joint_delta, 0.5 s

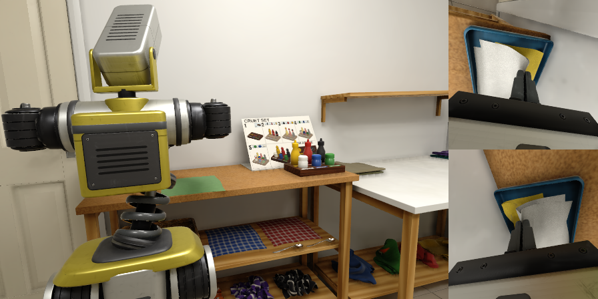R joints 89 11 -93 60 -105 66 -38, 638 -36 73, 43 10 -90, -90 1 -43, 2. L joints 90 29 -95 68 -99 63 -50, 641 158 73, 41 -11 -91, 91 -1 41, 2. Torso joints 348. Base. Camera -627 -72 301, 96 -25 -15, -26 -97 -4

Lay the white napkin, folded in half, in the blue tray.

R490481500457501487477498 L488484502463503488479498 B500500500
